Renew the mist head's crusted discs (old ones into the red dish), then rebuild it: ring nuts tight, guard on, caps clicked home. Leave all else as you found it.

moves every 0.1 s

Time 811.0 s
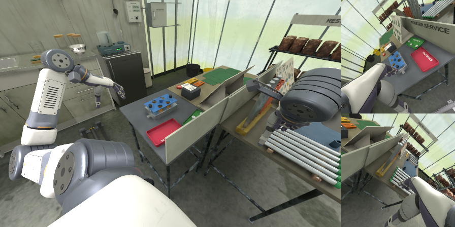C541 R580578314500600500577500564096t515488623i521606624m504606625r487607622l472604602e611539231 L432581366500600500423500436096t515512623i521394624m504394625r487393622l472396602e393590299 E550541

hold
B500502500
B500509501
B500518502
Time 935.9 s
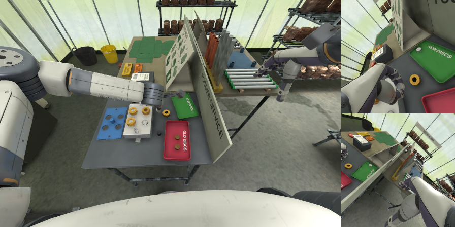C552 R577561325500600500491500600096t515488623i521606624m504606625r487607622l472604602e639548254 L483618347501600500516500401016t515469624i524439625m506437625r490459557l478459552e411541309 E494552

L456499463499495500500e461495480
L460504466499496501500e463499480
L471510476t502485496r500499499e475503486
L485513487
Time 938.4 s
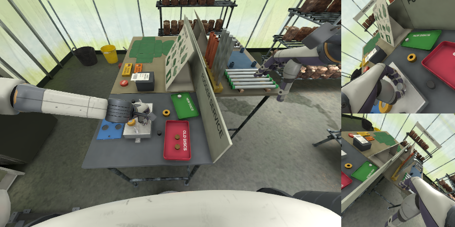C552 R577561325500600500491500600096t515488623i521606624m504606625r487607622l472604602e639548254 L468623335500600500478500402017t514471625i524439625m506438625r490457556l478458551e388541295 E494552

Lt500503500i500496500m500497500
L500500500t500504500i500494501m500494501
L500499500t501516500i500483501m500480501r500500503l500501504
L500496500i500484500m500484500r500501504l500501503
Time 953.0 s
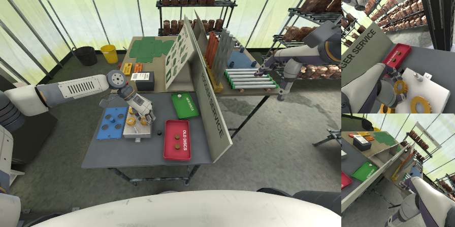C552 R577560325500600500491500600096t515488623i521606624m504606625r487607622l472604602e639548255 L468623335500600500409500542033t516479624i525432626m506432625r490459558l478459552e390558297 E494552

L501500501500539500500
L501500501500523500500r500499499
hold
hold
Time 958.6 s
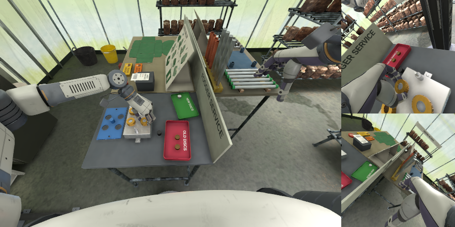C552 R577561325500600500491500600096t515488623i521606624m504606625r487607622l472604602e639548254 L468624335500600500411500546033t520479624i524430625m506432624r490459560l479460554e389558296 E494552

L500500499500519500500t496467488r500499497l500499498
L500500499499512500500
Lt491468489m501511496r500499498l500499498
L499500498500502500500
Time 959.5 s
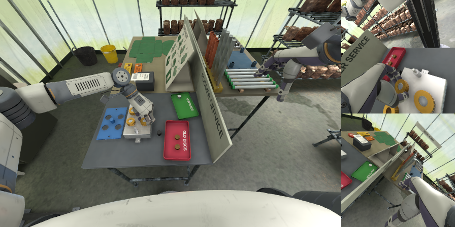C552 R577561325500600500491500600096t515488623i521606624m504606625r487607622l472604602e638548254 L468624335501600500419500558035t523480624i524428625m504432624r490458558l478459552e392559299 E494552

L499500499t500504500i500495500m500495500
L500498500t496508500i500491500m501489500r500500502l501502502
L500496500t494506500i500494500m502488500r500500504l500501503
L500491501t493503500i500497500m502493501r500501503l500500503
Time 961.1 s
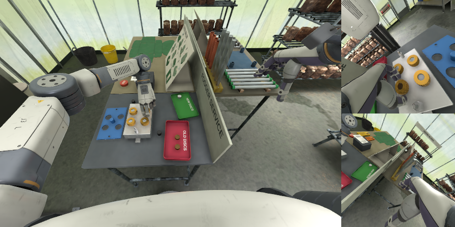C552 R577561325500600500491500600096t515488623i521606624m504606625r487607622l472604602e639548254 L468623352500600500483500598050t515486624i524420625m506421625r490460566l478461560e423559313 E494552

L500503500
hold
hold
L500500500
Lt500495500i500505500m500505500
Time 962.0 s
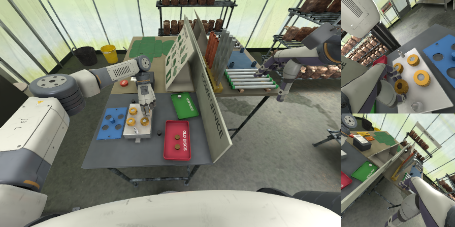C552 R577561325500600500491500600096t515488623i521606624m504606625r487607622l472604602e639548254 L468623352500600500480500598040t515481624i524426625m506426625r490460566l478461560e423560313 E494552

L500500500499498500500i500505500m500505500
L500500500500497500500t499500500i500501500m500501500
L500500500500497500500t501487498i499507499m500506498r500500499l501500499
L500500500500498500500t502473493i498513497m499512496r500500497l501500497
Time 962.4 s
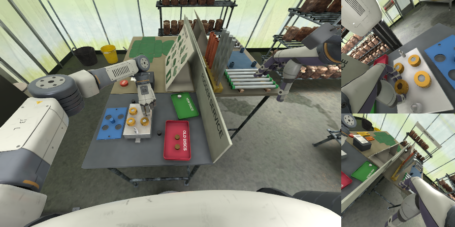C552 R577561325500600500491500600096t515488623i521606624m504606625r487607622l472604602e639548254 L468623352500600500476500597036t515480625i524428626m506429626r490460566l479461560e422560313 E494552

L500500501500498500500t504464488i498518495m499517493
L500500500500494500500r500500497l501500497
L500500500500487500500t505465487i498520494m500518493r500500497l501500497
L500500500500479500500t506465487e483499495
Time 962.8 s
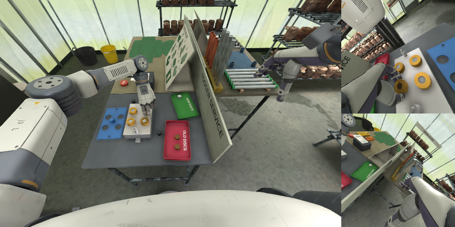C552 R577561325500600500491500600096t515488623i521606624m504606625r487607622l472604602e638548254 L468624352500600500468500595033t512478624i525430625m506430625r490460562l479461556e420561312 E494552

L500500500500471500500t508465487m499519493r500500497l500500498
L501500500500461500500t511465487r500500497l500500498
L501500501500450499500e454501480
L501500500500456499500t514464487r500499498l500499498
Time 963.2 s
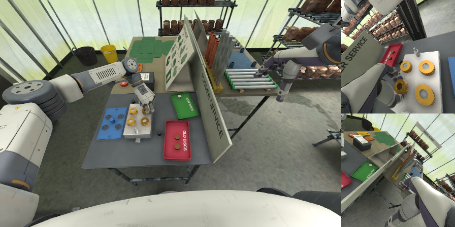C552 R577561325500600500491500600096t515488623i521606624m504606625r487607622l472604602e639548254 L468624352500600500425500567032t511478624i526431625m506431625r491460559l479461553e407561307 E494552

L500500499500475499500
L500500499500492500500
Li496519494m500516493r499499499l500499499
hold
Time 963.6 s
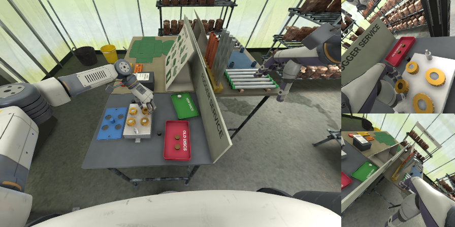C552 R577561325500600500491500600096t515488623i521606624m504606625r487607622l472604602e638548254 L468624352500600500412500548032t516479625i525430625m506432625r491459557l479460552e401561304 E494552

Lt504471491i497514496m500512495
Lt501490498i500505499m500504499r501500500
Lt499501500i501499500m500499500l500501501
L500501498t500503500i501497500m500497500
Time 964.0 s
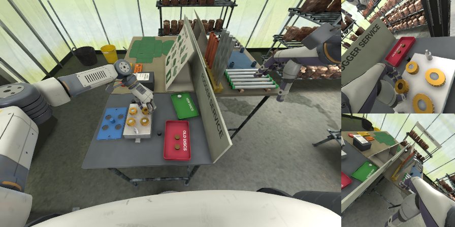C552 R577561325500600500491500600096t515488623i521606624m504606625r487607622l472604602e638548254 L468623352500600500412500548036t516481625i525429626m505431626r491459557l478460552e401561304 E494552

Lt500504500i500495500m500495500
Lt500506500i499492500m500491500r499501504l501501502
Lt499504500i499496500m501493500l501501505
Lt499501500r499499505
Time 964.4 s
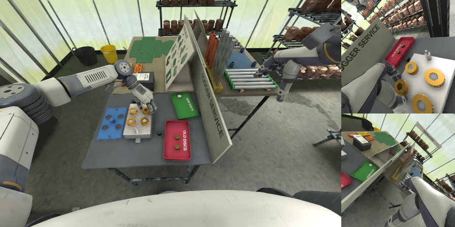C552 R577561325500600500491500600096t515488623i521606624m504606625r487607622l472604602e639548254 L468624352500600500412500548049t516486625i524422626m506423625r490460561l479461555e401561304 E494552

L500500498t499498500r500500505
L502500486r500500504l500500502
L506500476r500501503l500500502
L514500476e492498495
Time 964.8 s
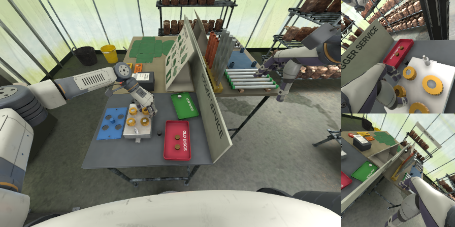C552 R577561325500600500491500600096t515488623i521606624m504606625r487607622l472604602e639548254 L469624347500600500412500548052t514489625i524422626m506422625r490460565l479461558e398561302 E494552

L523500484t501494500r500500501l500500502e504497503
L528499497t499491499l500500501
L526500509t495489499
L517499521t490490499
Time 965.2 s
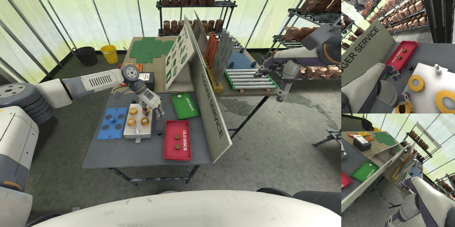C552 R577561325500600500491500600096t515488623i521606624m504606625r487607622l472604602e639548255 L478624345500600499412500548042t524479624i524422626m506422625r490460566l479461560e401561305 E494552

L506500527t488496500
L491501525t489503500
L480502517t492507500
L474501504t495510501e489498495
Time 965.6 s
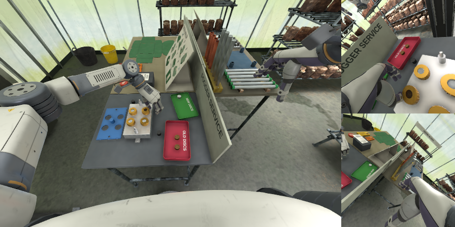C552 R577561325500600500491500600096t515488623i521606624m504606625r487607622l472604602e638548254 L476624352500600500412500548036t510474623i524422626m506422625r490460566l479461560e406562306 E494552

L476501493t500512501e481497490
L484500482t506511502e479496489
L495500475t511506501
L508499477t514499501
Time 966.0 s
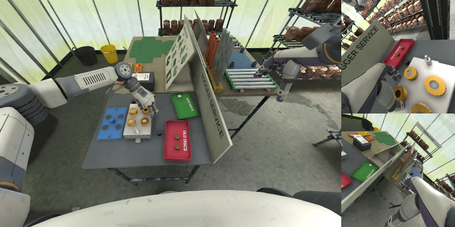C552 R577561325500600500491500600096t515488623i521606624m504606625r487607622l472604602e639548254 L470624348500600500412500548058t506495623i524422626m506422625r490460566l479461560e399560302 E494552

L519500483t513491501
L525500496t507486501
L525499508t500483500
L517499520t495485500
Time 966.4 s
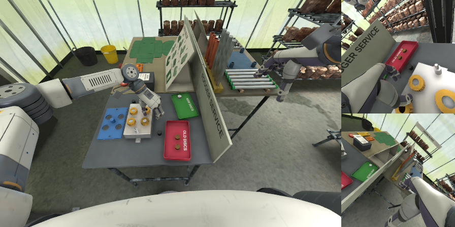C552 R577561325500600500491500600096t515488623i521606624m504606625r487607622l472604602e639548255 L478623345500600499412500548046t531484624i524422626m506422625r490460566l479461560e401561305 E494552

L507499526t488488500
L492501525t486498500e512499506
L480502517t488506500e501498501
L474502505t491511501e489498495
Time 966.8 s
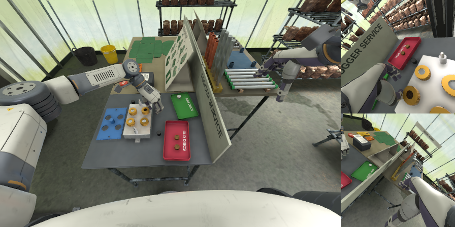C552 R577562325500600500491500600096t515488623i521606624m504606625r487607622l472604602e638548254 L475623353500600500412500548032t511469622i524422626m506422625r490460566l479461560e405561307 E494552

L474501493t497515502
L482501482t504516503
L492501475t510511502
L507500475t515502502
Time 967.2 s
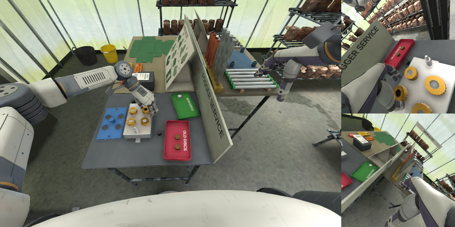C552 R577561325500600500491500600096t515488623i521606624m504606625r487607622l472604602e639548254 L470623347500600500412500548059t506496623i524422626m506422625r490460566l479461560e399560303 E494552

L519500482t515493501
L526500496t511487501
L526500508t503483500e520499512
L519499520t497484500e523497513
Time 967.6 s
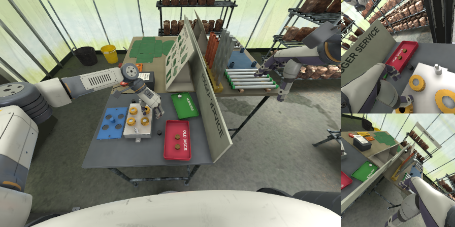C552 R577561325500600500491500600096t515488623i521606624m504606625r487607622l472604602e639548255 L478623345499600499412500547050t533487624i524422626m506422625r490460566l479461560e401560305 E494552

L508499528t490486500
L493500533t488496500
L478501529t489505501
L468500510t487510501
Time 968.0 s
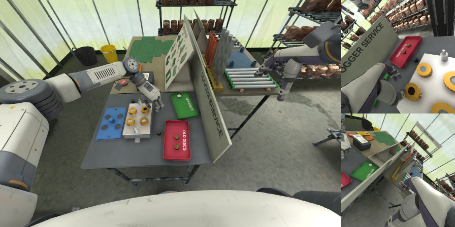C552 R577561325500600500491500600096t515488623i521606624m504606625r487607622l472604602e638548254 L475622356500600500412500548036t517473623i524422626m506422625r490460566l479461560e407560307 E494552

L467499490t490513502
L478499486t495510501
L491499493t500508501
Lt504503500
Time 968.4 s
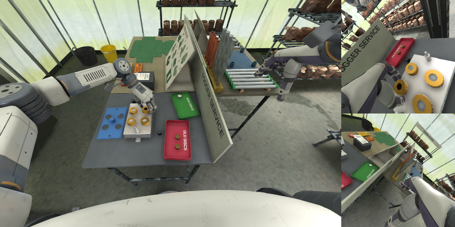C552 R577560325500600500491500600096t515488623i521606624m504606625r487607622l472604602e639548255 L468622352500600500412500548047t509484624i524422626m506422625r490460566l479461560e401560304 E494552

Lt505500500
hold
hold
L500500500500499500500t501495500i499505500m500505500
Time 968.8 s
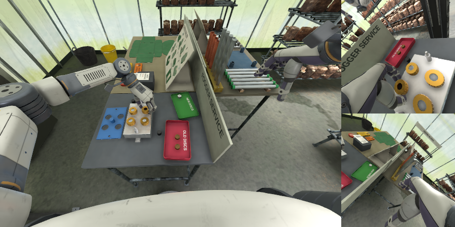C552 R577560325500600500491500600096t515488623i521606624m504606625r487607622l472604602e639548254 L468622352500600500412500548047t514484624i524423626m506422625r490460566l479461560e401560304 E494552

L500500500500498500500
L500500500500498500500t501495500i500506500m500505500
L500500500500498500500t501501500i500505500m500505500
L500500500500498500500i500505500m500505500
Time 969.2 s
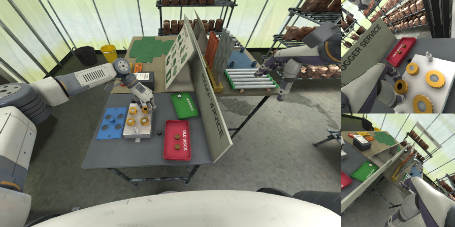C552 R577561325500600500491500600096t515488623i521606624m504606625r487607622l472604602e638548254 L468622352500600500411500546038t515481624i524428626m506428625r490460566l479461560e400560303 E494552

L500500500500494500500i500501500m500505500e495496497
L500501500500475500500m500505500
L499500500500456500500t501491499i500505499m500503499r500500499l500500499e467490478
L499500499500450500500t501482497i499509498m500505497r500500497l501500498e467482477
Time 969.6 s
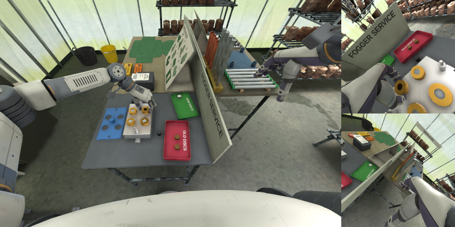C552 R577561325500600500491500600096t515488623i521606624m504606625r487607622l472604602e638548254 L468622352499600500401499515037t515483624i524430626m506432626r490460566l478461559e393558299 E494552

L499500499501454500500t501476495i499512497m499509496l501500497e476472483
L500500499500458500500t502479495r500500497
L500499499500463499500t503479495i498513497m499511496r500500497l501499497
L501499499500467499500r500500497
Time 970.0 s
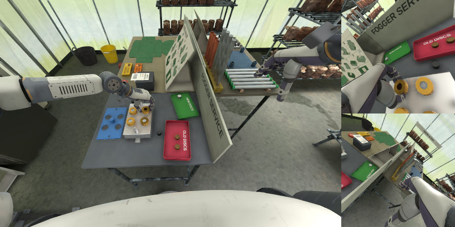C552 R577561325500600500491500600096t515488623i521606624m504606625r487607622l472604602e638548254 L467622352500600500412500452034t514480624i524431626m506432625r490460562l479461555e386547294 E494552

L501500499500470500500r500500497l500500498
L501500498500470500500r500500497l500500498e501495500
L501500498500467500500e493520496
L501500498500463500500e494537498
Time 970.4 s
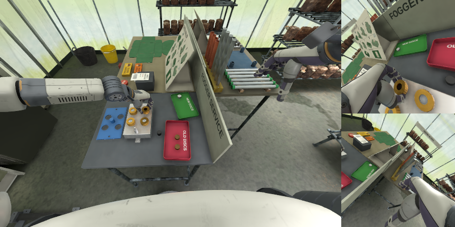C552 R577561325500600500491500600096t515488623i521606624m504606625r487607622l472604602e638548254 L467622352500600499441499419034t513480624i524431626m505431625r490460559l479460553e385545293 E494552

L501500499501460500500t505479495r500499498l500499498e501542501
L502500499501452500500
L502499499501450500500
L503497499501466500500r499499499l500499499
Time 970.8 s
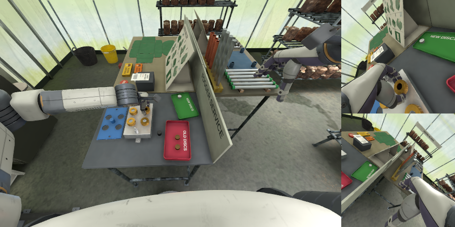C552 R577561325500600500491500600096t515488623i521606624m504606625r487607622l472604602e639548254 L467622352500600500500500400034t514480624i524431626m505432625r491459557l479459551e389558296 E494552

L503495499
L502493499
L502492499r500498499
Lt502485497i499510497m501507498
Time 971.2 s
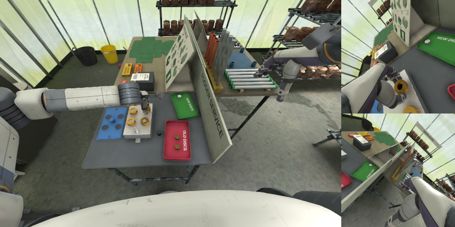C552 R577561325500600500491500600096t515488623i521606624m504606625r487607622l472604602e639548254 L468620352500600500505500400034t516480624i524431626m505432625r490458556l478459551e391559298 E494552

Lt501485497
hold
hold
L500499500
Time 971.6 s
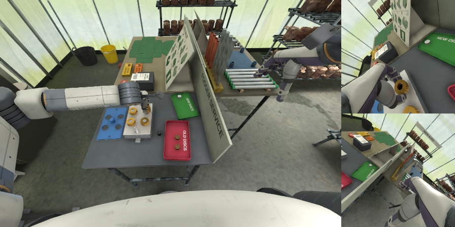C552 R577561325500600500491500600096t515488623i521606624m504606625r487607622l472604602e639548254 L468620352500600500505500400034t516481624i524431625m506432625r490457556l478459551e391558298 E494552

L501493501
L505488502
L519491505
L534499508t500483497
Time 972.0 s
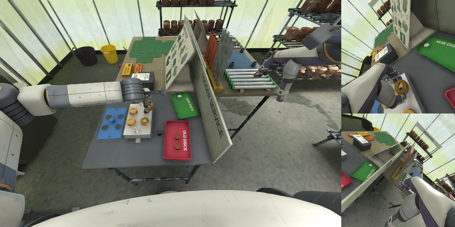C552 R577561325500600500491500600096t515488623i521606624m504606625r487607622l472604602e639548254 L473617353500600500505500400034t516481624i524431625m506432625r490457556l478459551e394557300 E494552

L544513511499500500500t500481496i499511497m500508497
L543526512t501479495i498512497m500509497
L533535509t502478495e536519515
L521536506e525519508
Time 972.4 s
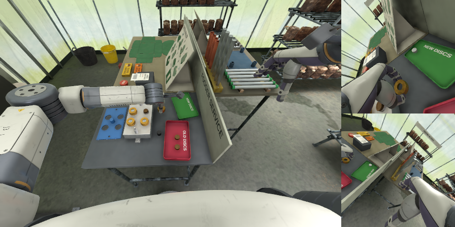C552 R577561325500600500491500600096t515488623i521606624m504606625r487607622l472604602e638548254 L488627357500600499505499400034t515481624i524431625m507432625r490457556l478459551e409563308 E494552

L510528502e514515503
L504518500e505510500
L500508500
hold
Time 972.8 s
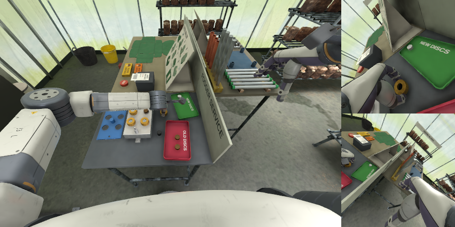C552 R577561325500600500491500600096t515488623i521606624m504606625r487607622l472604602e639548254 L490634358500600500505500400034t515481624i524431625m507432625r490457556l478459551e413568308 E494552

hold
L500500500t501483497i499509498m499507498
Lt500494499i500503499m500502499
Lt500501500i500499500m500499500
L500499500t500503500i500497500m501497500
L500497500t500505500i500495500m500495500
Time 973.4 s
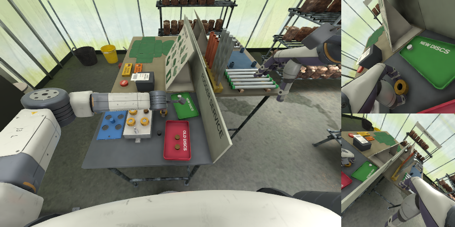C552 R577561325500600500491500600096t515488623i521606624m504606625r487607622l472604602e639548254 L490634358500600500505500400038t515483624i524429625m507430625r490457556l478459551e413568308 E494552

L500495500t500506500i500491500m500490500r500502504l500500503
L498489500t500503500i500494500m500493500r500501504l500501503
L494483499t500499500m500496500r500502507l501502506
L481475495r500501504l500501504
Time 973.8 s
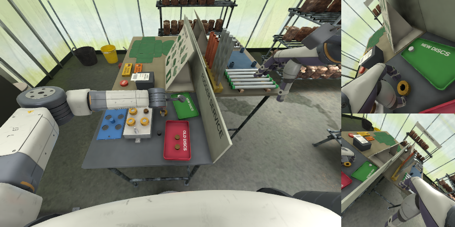C552 R577561325500600500491500600096t515488623i521606624m504606625r487607622l472604602e638548254 L489630358500600500505500400050t515487624i524422625m507422625r490459560l478460554e411566308 E494552

L468470491r500500503l500500503
L458471489r500500502l500500502e460479482
L455479488r500500502e460483478
L465491490r500500502e470491481
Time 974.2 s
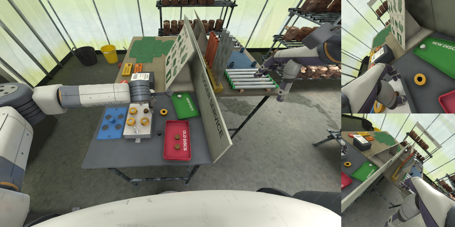C552 R577561325500600500491500600096t515488623i521606624m504606625r487607622l472604602e639548254 L474619354500600500505500400048t515485624i524422625m507422625r490459564l478460558e396559302 E494552

L478500494r500500502l501500501
L490504497
Lr500501501
Ll500501501
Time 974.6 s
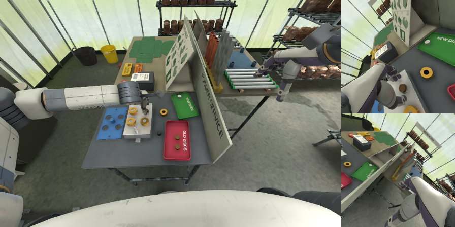C552 R577561325500600500491500600096t515488623i521606624m504606625r487607622l472604602e639548254 L468620352500600500505500400048t515485624i524422625m507422625r490460566l479461559e391559298 E494552

hold
hold
L500504501t500495500i500505500m499505500
L500508501
L500510500t500495500i500505500m500505500
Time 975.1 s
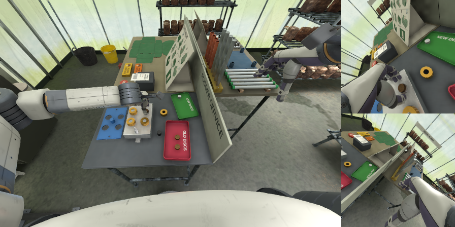C552 R577561325500600500491500600096t515488623i521606624m504606625r487607622l472604602e639548254 L468621352500600500505500400041t515482624i524425625m506425625r490460566l479461560e391560298 E494552

L500509500t500496500i500505500m500505500
L500506500t500496500i500505500m500505500
L500503500t500496500i500505500m500505500
Lt500496500i500505500m500505500
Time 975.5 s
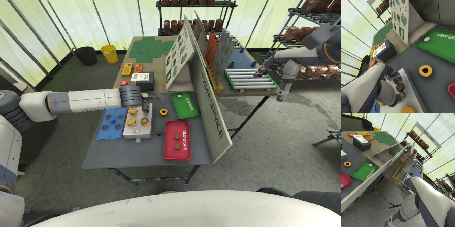C552 R577561325500600500491500600096t515488623i521606624m504606625r487607622l472604602e639548254 L468624352500600500505500400030t515477624i524432625m506432625r490460566l479461560e391561298 E494552

Lt500496500i500505500m500505500
Lt500496500i500505500m500505500
Lt500495500i500505500m500505500
Lt500495500i500505500m500505500
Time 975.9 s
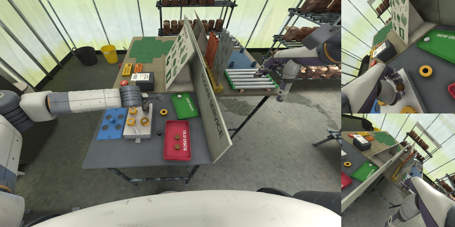C552 R577561325500600500491500600096t515488623i521606624m504606625r487607622l472604602e639548254 L468624352500600500505500400021t515473624i524437626m506436626r490460566l479461560e391561298 E494552

Lt500498500i500506500m500500499
Lt500501500i500506500m500500499
Lt500494498i499503499m500504498
Lt501485496i498505497m500508497r500500498l500499498
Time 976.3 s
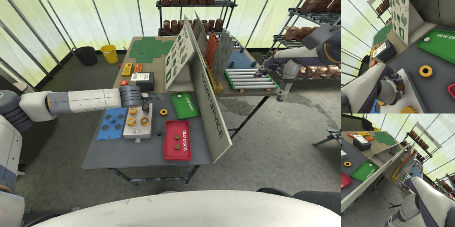C552 R577561325500600500491500600096t515488623i521606624m504606625r487607622l472604602e639548254 L468624352500600500505500400018t515472624i524441626m506437625r490460566l479461560e391561298 E494552

Lt502481495i498507497m500510497r500500497l501500497
L500499500r500500497l501499497
L500498500i499508497r500500497l501499497
Lt501484495m499511496r500500497
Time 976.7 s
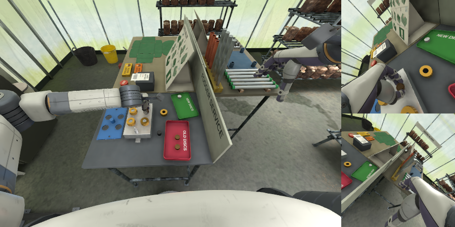C552 R577561325500600500491500600096t515488623i521606624m504606625r487607622l472604602e639548254 L468623352500600500505500400016t515470624i524440625m507437626r490460562l479460556e392561298 E494552

L500498500r500500497l500500498
Lr500500497l500500498
L500497500t502483495m499512495l500500498
L500495500t502481494i498509497r500499497l500499498
